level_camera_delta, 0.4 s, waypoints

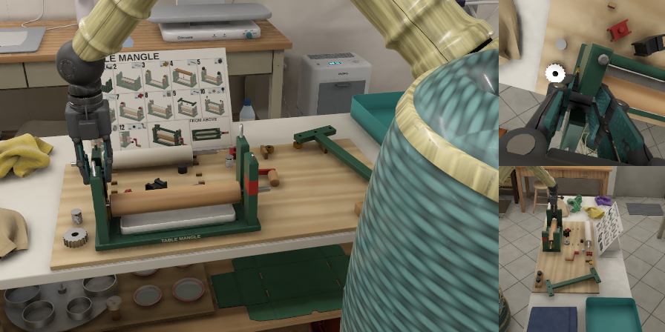R -306 534 925, 1 100 1, 97 -1 23, 30. Base. Camera 706, 1 49 87, 100 -2 0

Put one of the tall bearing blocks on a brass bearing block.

R501533500500500500490 B500500500
